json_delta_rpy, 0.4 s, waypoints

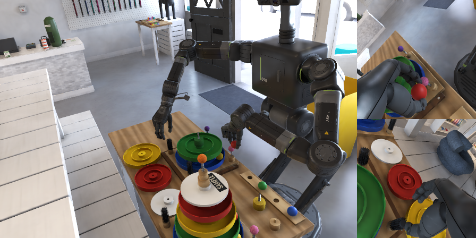R 527 -207 150, -1 0 -100, 85 53 -1, 50, tips 15 15 124, 24 79 125, 6 79 126, -10 40 66, -21 39 60. L 298 39 144, 0 0 -100, 20 98 0, 30, tips 15 -24 124, 24 -68 126, 6 -69 126, -10 -42 57, -22 -41 51. Base. Camera 890 879 845, -33 -81 -48, -90 42 -10

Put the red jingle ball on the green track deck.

{"right": {"position": {"x": 89.7, "y": -68.3, "z": -45.0}, "rotation": {"roll": 0.0, "pitch": -0.4, "yaw": -2.0}, "grip": 0.51, "thumb": {"thumb_x": -0.1, "thumb_y": -0.7, "thumb_z": 0.0}, "index": {"index_x": -0.1, "index_y": -0.2, "index_z": 0.0}, "middle": {"middle_x": 0.0, "middle_y": 0.7, "middle_z": 0.0}, "ring": {"ring_x": 0.0, "ring_y": 0.0, "ring_z": -0.6}, "little": {"little_x": 0.2, "little_y": 0.0, "little_z": 0.2}}, "left": {"position": {"x": 19.6, "y": -108.7, "z": -3.9}, "rotation": {"roll": 0.1, "pitch": -0.1, "yaw": -4.7}, "grip": 0.16, "thumb": {"thumb_x": 1.0, "thumb_y": -16.0, "thumb_z": -4.0}, "index": {"index_x": -1.0, "index_y": 7.0, "index_z": -2.0}, "middle": {"middle_x": -0.1, "middle_y": 7.7, "middle_z": -2.3}, "ring": {"ring_x": 0.0, "ring_y": -0.1, "ring_z": -0.2}, "little": {"little_x": 0.4, "little_y": 0.1, "little_z": 0.1}}, "base": {"forward": 0.5, "left": -0.2, "turn_left": 0.0}}
